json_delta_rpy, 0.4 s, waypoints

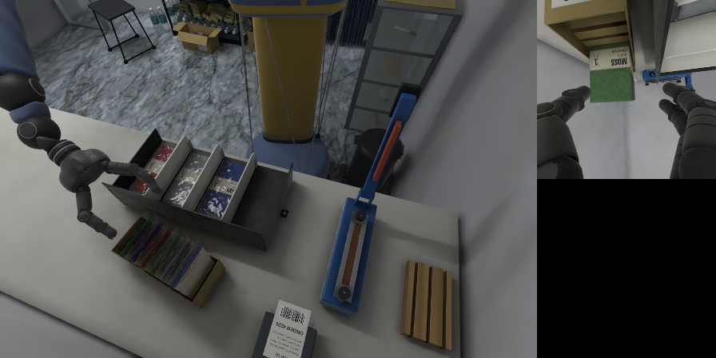R 830 -336 189, 44 76 -47, -83 54 11, 114, tips 0 -69 177, 15 68 178, -15 67 179. Base. Camera 1087 39 756, -53 -9 -84, -9 100 -5

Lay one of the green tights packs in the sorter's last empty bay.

{"arm": {"position": {"x": 48.7, "y": 1.7, "z": -22.6}, "rotation": {"roll": 3.8, "pitch": -10.0, "yaw": 8.2}, "thumb": {"thumb_x": 0.0, "thumb_y": -0.2, "thumb_z": 0.0}, "index": {"index_x": 0.0, "index_y": 0.3, "index_z": 0.0}, "middle": {"middle_x": 0.0, "middle_y": -0.4, "middle_z": 0.0}}, "base": {"forward": 0.0, "left": 0.1, "turn_left": 0.0}}
